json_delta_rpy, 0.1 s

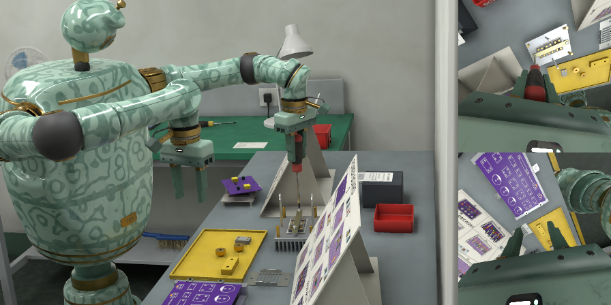R 418 -83 245, -1 0 -100, -100 1 1, 50. L 464 324 215, -3 2 -100, -26 -96 -1, 29. Base. Camera 1280 -1210 754, -53 80 -29, 84 53 -8

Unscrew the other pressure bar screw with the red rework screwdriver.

{"left": {"position": {"x": -0.1, "y": 0.9, "z": 0.1}, "rotation": {"roll": -0.1, "pitch": 0.2, "yaw": -12.1}, "grip": 0.18}}
